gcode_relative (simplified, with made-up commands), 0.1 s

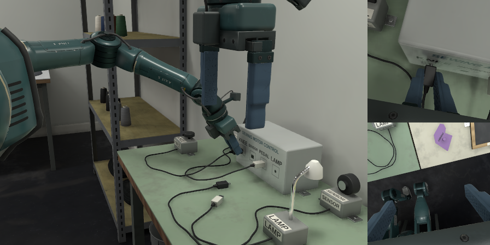R 394 -271 325, 0 0 -100, 0 -100 0, 110. L 681 208 59, 51 0 -86, 0 -100 0, 16. Base. Camera 185 -655 430, 34 90 -28, 93 -36 0

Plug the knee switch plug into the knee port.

T2 G91 G1 X1.6 Y0.1 Z-0.1 A0.0 B0.0 C0.0 S0.0
